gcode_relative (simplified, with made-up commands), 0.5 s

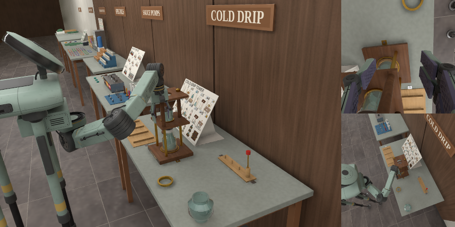R 651 -46 304, 6 3 -100, -99 13 -6, 67. Base. Camera 212 -1287 854, 34 86 -38, 92 -39 -7

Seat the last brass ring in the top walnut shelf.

G91 G1 X-24.0 Y-51.8 Z-103.3 A-2.6 B1.2 C16.4 S105.6
